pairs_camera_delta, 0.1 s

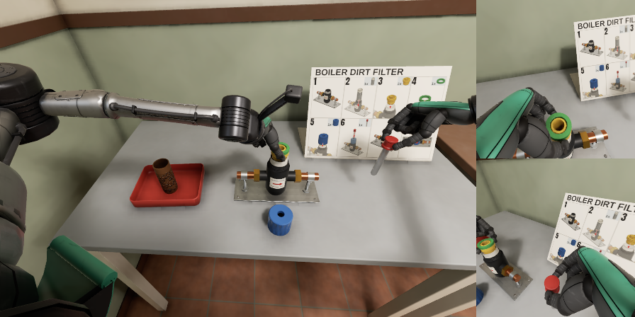R 368 -43 491, -55 70 45, -22 -65 73, 10, tips 15 29 124, 15 64 125, 7 45 62, -10 43 56, -22 42 51. L 106 -24 530, 55 60 59, 7 66 -74, 26, tips 14 -17 124, 14 -71 126, 7 -45 63, -10 -42 56, -22 -41 51. Base. Head 27 38. Camera 505, -4 -74 -67

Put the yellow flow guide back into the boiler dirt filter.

R: position x=+0 y=+0 z=+0 grip=-10 thumb thumb_x=+1 thumb_y=+12 thumb_z=-3 index index_x=+2 index_y=-12 index_z=-3 middle middle_x=+0 middle_y=+0 middle_z=+0 ring ring_x=+0 ring_y=-1 ring_z=+0 little little_x=+1 little_y=+0 little_z=+0 | L: position x=-1 y=+7 z=+6 grip=-15 thumb thumb_x=+2 thumb_y=-12 thumb_z=-2 index index_x=+2 index_y=+12 index_z=-2 middle middle_x=+0 middle_y=+0 middle_z=+0 ring ring_x=+0 ring_y=+0 ring_z=+0 little little_x=+0 little_y=+0 little_z=+0 | base forward=+0 left=+0 turn_left=+0.0
